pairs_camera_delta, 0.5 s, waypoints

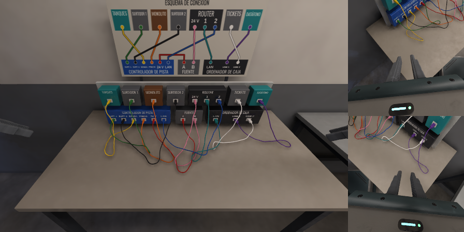R 551 64 499, -33 39 86, 82 -33 47, 30. L -526 53 512, 32 38 86, 83 32 -45, 29. Base. Head 0 36. Camera 589, 0 -81 -59

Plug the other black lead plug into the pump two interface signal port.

R: position x=+0 y=+0 z=+0 rotation rx=-0.1 ry=+0.4 rz=+0.1 | L: position x=-30 y=+11 z=-14 rotation rx=-0.1 ry=+0.4 rz=+0.4 | base forward=+0 left=+0 turn_left=+0.0
